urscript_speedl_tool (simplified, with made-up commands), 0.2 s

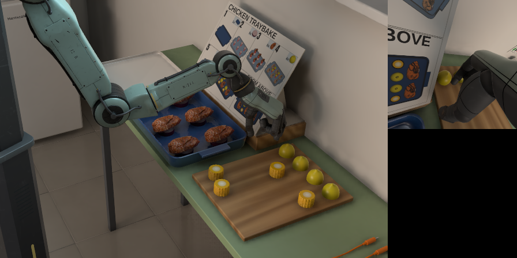R 238 964 1398, 2 100 1, 97 -2 -24, 38, tips 20 14 149, 20 90 150, 8 52 88, -13 49 79. Base. Camera 1900, 1 56 83, 100 -2 0

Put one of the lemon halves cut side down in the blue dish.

speedl(in_tool([0.035, 0.169, 0.017, 0.07, -0.05, -0.59]), a=5)
rq_move(172)
set_thumb([0.000, 0.008, 0.001])
set_index([0.000, 0.017, 0.002])
set_middle([0.003, 0.000, 0.008])
set_ring([0.000, -0.001, 0.006])
set_base([0.000, 0.000, 0.00])
